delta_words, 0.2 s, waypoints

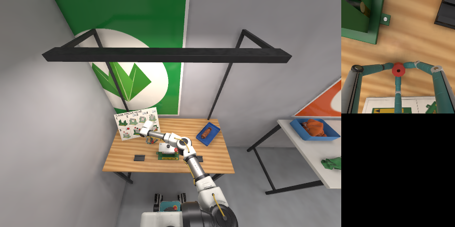R -190 1089 554, 0 100 0, -96 0 29, 27, tips 0 -19 199, 18 11 199, -17 10 199. Base. Camera 1119, 0 76 65, 100 0 0

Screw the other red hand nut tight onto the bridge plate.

R right 4 up 38 near 4 ccw 19 close 15t500515495i481488493m519488492 B500500500
